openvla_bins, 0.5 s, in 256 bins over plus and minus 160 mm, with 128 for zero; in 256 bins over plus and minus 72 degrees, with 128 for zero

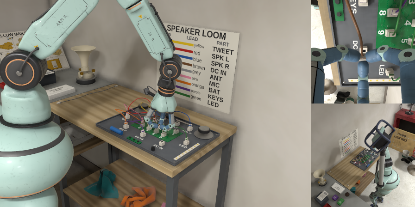R 14 91 1128, -15 86 49, 95 -2 33, 8, tips 0 -14 132, 10 7 133, -9 6 131. Base. Camera 603, 2 -92 -39

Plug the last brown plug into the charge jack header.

128 129 129 128 128 128 0 128 126 130 131 130 130 125 130 130 128 128 128
